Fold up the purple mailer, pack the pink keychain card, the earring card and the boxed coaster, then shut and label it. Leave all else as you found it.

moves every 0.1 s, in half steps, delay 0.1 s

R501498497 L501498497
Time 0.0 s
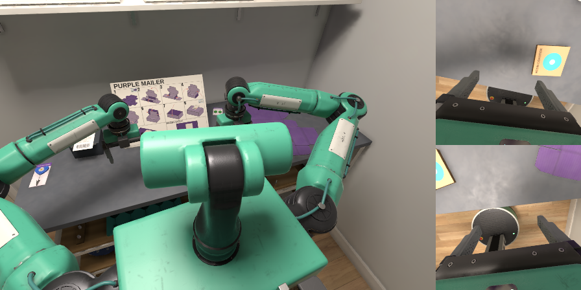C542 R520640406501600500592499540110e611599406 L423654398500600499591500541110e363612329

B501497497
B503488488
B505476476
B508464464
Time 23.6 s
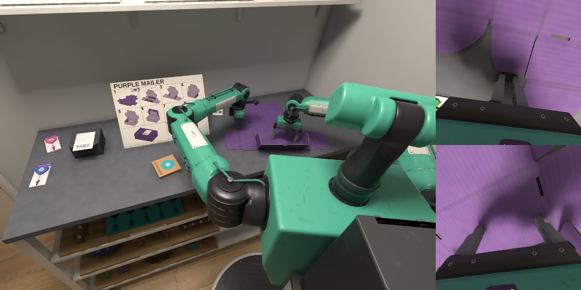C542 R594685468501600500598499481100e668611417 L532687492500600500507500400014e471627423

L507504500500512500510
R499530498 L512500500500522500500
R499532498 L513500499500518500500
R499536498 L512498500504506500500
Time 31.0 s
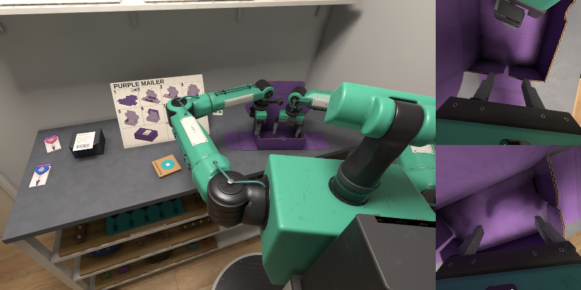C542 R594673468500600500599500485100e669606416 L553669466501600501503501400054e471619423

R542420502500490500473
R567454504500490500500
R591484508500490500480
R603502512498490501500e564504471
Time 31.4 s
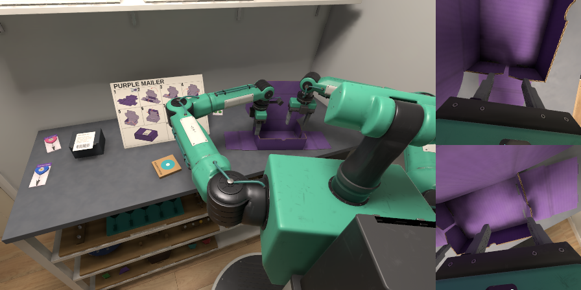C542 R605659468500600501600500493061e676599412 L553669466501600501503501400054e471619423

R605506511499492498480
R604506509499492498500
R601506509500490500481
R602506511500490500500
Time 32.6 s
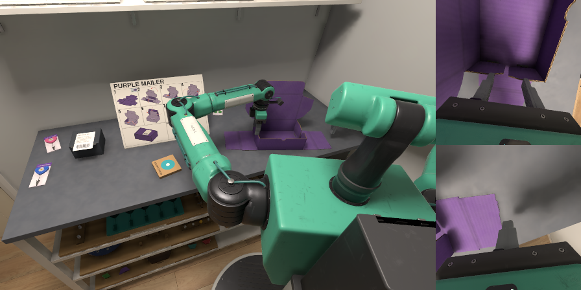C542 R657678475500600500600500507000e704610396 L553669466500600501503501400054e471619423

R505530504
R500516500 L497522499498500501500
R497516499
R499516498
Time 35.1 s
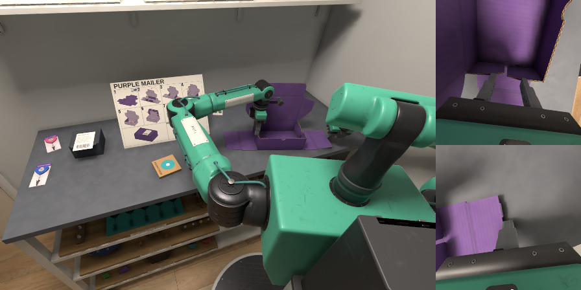C542 R653683474489590541599511504000e717616383 L554670466501600498501498400047e472620424

R488474500500486529500
R481474500498482527500
R475474502501480523500
R468476502500486512500
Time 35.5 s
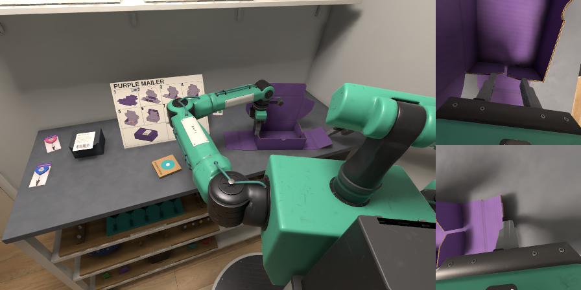C542 R650677474464585538593532517000e721619377 L554670466501600498501498400047e472620424

R462482500501496497500
R452484500501502490500e480474527
R447492499500504488500
R443502501500504488500
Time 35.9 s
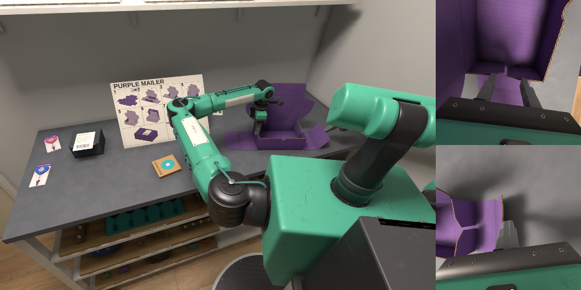C542 R644673474467586538594529518000e719616380 L553670466501600498501498400047e472620424

R454504503500506488500
R472520501
R488536500
R499544503
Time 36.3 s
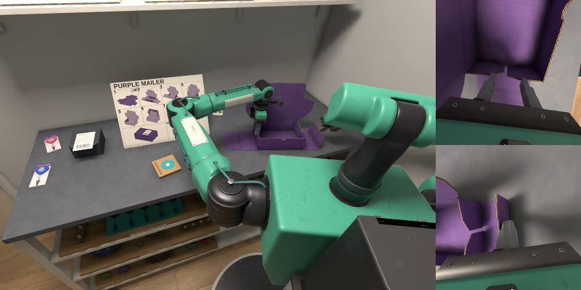C542 R637675474473588539596523515000e714614386 L554670466501600498501498400047e472620424

R501540502499498503500
R499526503
R499510503500498504500
R495486503500502504500
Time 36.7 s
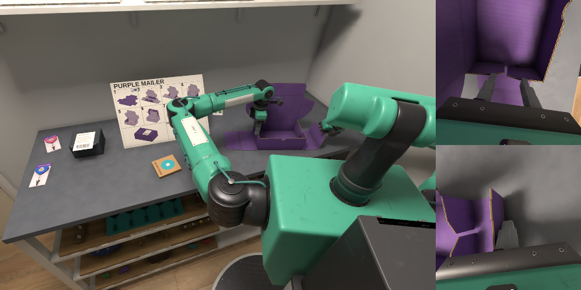C542 R637682475471587539596525516000e714618386 L554670466501600498501498400047e472620424

R492470503499504506500
R485458503499506506500
R476452503499508506500
R465452501499508506500
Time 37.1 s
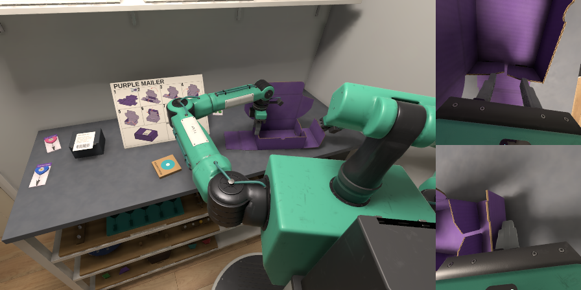C542 R636676475469587539595528512000e714616386 L553670466501600498501498400047e472620424

R456458502498508508500e487476513
R451466501498508508500e481482519
R448470500500508507523e481488519
R452482500503506505500
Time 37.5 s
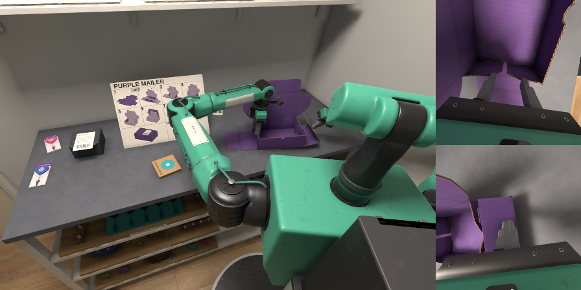C542 R628667475468586541594533506000e712612388 L554670466501600498501498400047e472620424

R463492498507504503540
R471502500507502503528
R475508502506502501528
R473512503504502500500 L491528501
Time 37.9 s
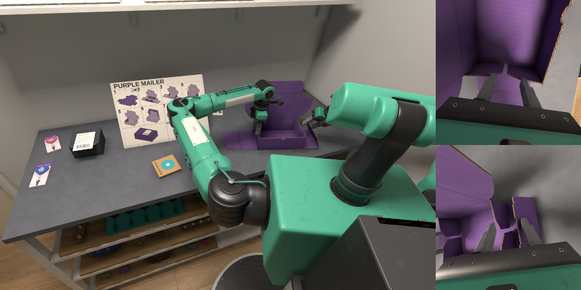C542 R621666475467583545594535504060e709611391 L554670466501600499501499400046e472620424

R469514501503502498500 L489522502
R465512501503502498500 L489516502
R462510500504500500489 L489510502502500503506
R461508499502500503500 L492506503
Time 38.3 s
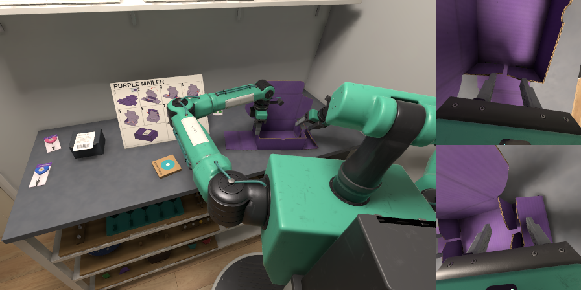C542 R615669475469582548594533504066e706612394 L554670466501600499502499400048e472620424

R463508498500500507494 L496506500502498503500
R474510500501500502500 L496504500
R487516501503500493496
R494520502503500482500e471486521
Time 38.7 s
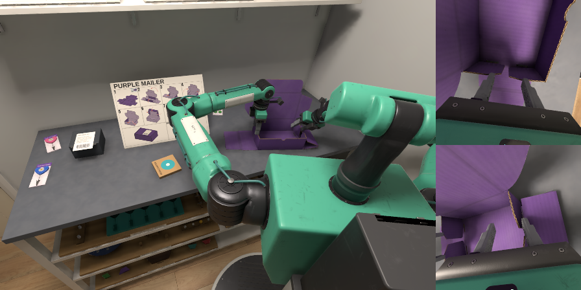C542 R608671476469582549594533505048e702614398 L553669467500600500502500400053e472619424

R500522500502500473491e462478527 Le502500503
R506524501501500468500e461484528
R510526501502500470490 L499506498
R514528500501500476500
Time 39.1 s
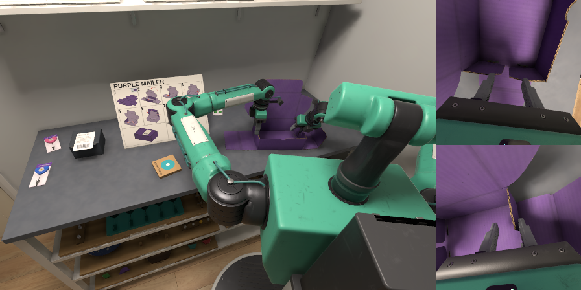C542 R610677476487586550599513505029e695610403 L553669467500600501502501400052e472618424

R516522499501500480491
R516518499502500484500
R512516497500500488496
R511514498
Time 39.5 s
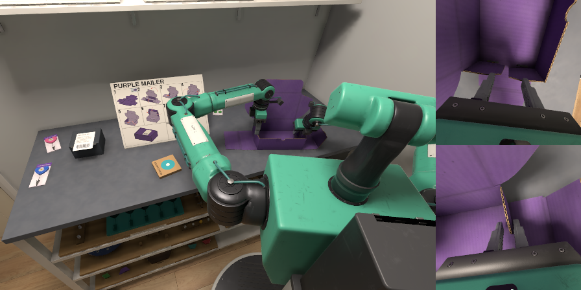C542 R613680477497587550600501505016e692609405 L553669467500600501502501400052e472618424

R508512497499500498493
R505510497
R501508497
R499512498
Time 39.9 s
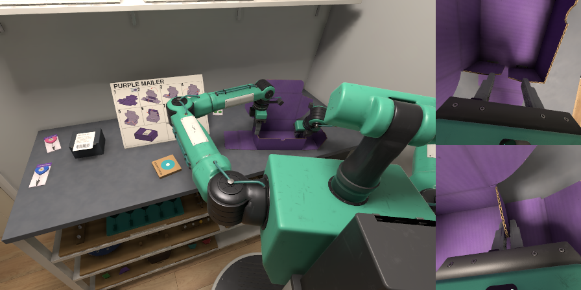C542 R614682476498587549600500505008e693610405 L553669467500600501502501400052e471618423

R499518498
R499522498
R499522498
R499530498
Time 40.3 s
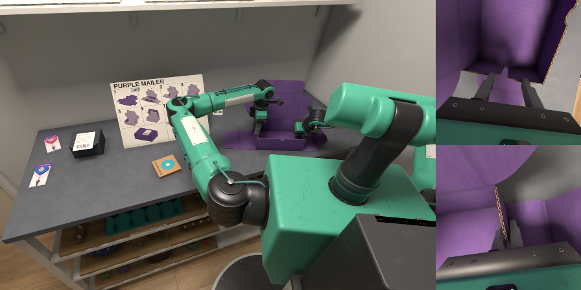C542 R614684476498587550600500505008e692611405 L553669466500600501502501400053e472618424

R499538498
hold
R502538499
hold
hold
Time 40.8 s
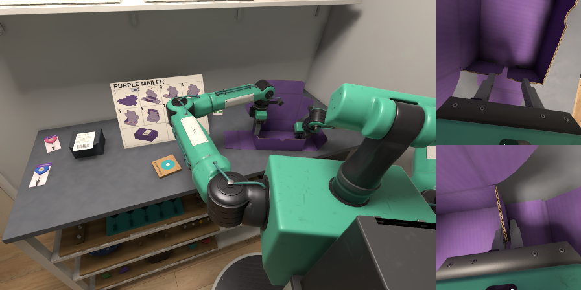C542 R614684476498586551600500505008e692612405 L553669466500600501503501400053e472619424

R501548497
R499554498
R501556497
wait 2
R502556499497502499491
hold
